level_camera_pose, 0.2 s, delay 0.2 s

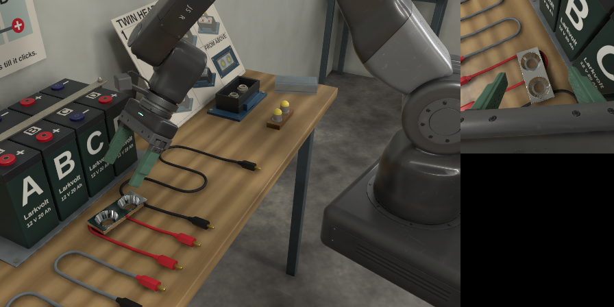R -200 486 672, -50 77 -41, -65 -1 76, 85. Base. Camera 585, 0 56 83, 100 0 0
R450621418450577459435499576085 B500500500

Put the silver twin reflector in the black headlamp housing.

R450623419461577449420499560085
